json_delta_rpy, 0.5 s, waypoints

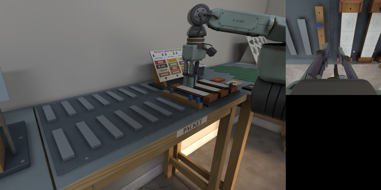R 545 -97 73, 1 -1 -100, 1 -100 1, 24. Base. Camera 151 440 260, 75 -55 -36, -59 -80 -1

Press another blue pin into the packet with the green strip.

{"arm": {"position": {"x": -33.5, "y": 42.2, "z": -16.0}, "rotation": {"roll": 0.4, "pitch": 0.4, "yaw": 0.5}}, "base": {"forward": 0.2, "left": -0.2, "turn_left": 0.0}}
